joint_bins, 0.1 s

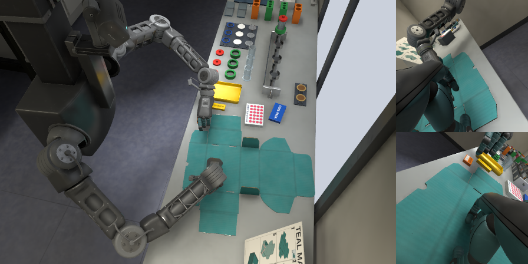R joints 45 32 -62 93 78 -64 -46, 478 -40 -1, 1 -1 -100, -3 100 -1, 30, tips 17 15 107, 16 77 107, 6 44 74, -10 40 66. L joints 45 67 -65 114 108 -52 -60, 412 172 66, 0 -17 -99, -2 98 -17, 30, tips 16 -16 107, 16 -78 108, 6 -44 74, -10 -40 66. Torso joints 306. Base. Camera 530 -656 1178, -10 58 -81, 99 13 -2

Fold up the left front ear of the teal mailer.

128 128 128 128 128 128 128 87 128 128 128 128 129 128 128 128 128 128 128 128 123 125 126 122 127 131 121 80 128 128 128 128 128 128 128 128 128 128 128 128 128 128 128 128
